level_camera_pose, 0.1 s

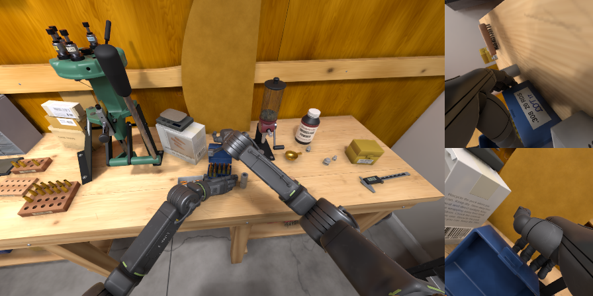R 7 477 520, -6 94 33, -14 -34 93, 0, tips 46 76 58, 18 53 105, 4 37 96, -9 33 93, -22 35 83. L -12 552 399, 3 48 88, -99 -8 8, 81, tips -1 15 99, 19 -90 101, 4 -88 102, -11 -104 94, -24 -99 77. Camera 1387, 0 69 72, 100 0 0
R502619380494594533486466593000t500500500i500500500m500500500r500500500l500500500 L497638350503548588401492508081t500500500i500500500m500500500r500500500l500500500

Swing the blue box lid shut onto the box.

R501615372486594532471465589000i500501500m500500501r500502501l505502502 L497638350503548588401492508076t505494503i500504501m500504500l500499499
